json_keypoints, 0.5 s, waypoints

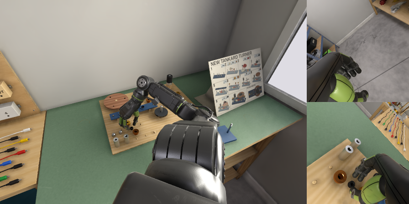R 319 -501 35, 0 -1 -100, 56 83 -1, 20, tips 15 31 123, 24 66 125, 6 65 125, -10 40 65, -21 39 59. L 222 532 284, 1 1 -100, -71 -71 -1, 41, tips 15 -19 124, 21 -75 125, 4 -75 125, -13 -75 121, -28 -76 109. Base. Head -70 40. Camera 49 -80 593, 26 -72 -64, -94 -34 0
{"right": {"points": [319.1, -499.7, 155.2, 307.9, -517.5, 35.3, 330.6, -484.3, 35.0], "thumb": [15.1, 30.6, 123.5], "index": [23.5, 66.3, 125.4], "middle": [6.0, 65.3, 124.6], "ring": [-9.9, 40.1, 65.2], "little": [-21.3, 39.0, 59.0]}, "left": {"points": [221.2, 531.7, 404.4, 200.5, 510.9, 284.2, 243.3, 553.8, 284.6], "thumb": [15.2, -19.1, 124.1], "index": [20.8, -74.6, 125.2], "middle": [3.9, -74.7, 124.7], "ring": [-12.7, -74.8, 121.4], "little": [-28.0, -76.5, 109.0]}, "base": [0.0, 0.0, 0.000], "head": [-1.220, 0.698]}

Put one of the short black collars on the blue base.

{"right": {"points": [317.4, -498.1, 139.4, 305.3, -517.0, 19.6, 329.7, -481.3, 19.3], "thumb": [14.9, 27.5, 124.6], "index": [23.2, 66.3, 125.1], "middle": [6.0, 66.1, 125.8], "ring": [-9.7, 39.7, 65.5], "little": [-21.0, 39.0, 60.0]}, "left": {"points": [221.2, 532.1, 404.3, 200.3, 511.3, 284.2, 243.0, 554.0, 284.5], "thumb": [15.2, -19.2, 124.1], "index": [21.1, -74.8, 125.0], "ring": [-12.5, -74.6, 121.1], "little": [-27.9, -76.5, 109.0]}, "base": [-0.1, -0.1, 0.000]}
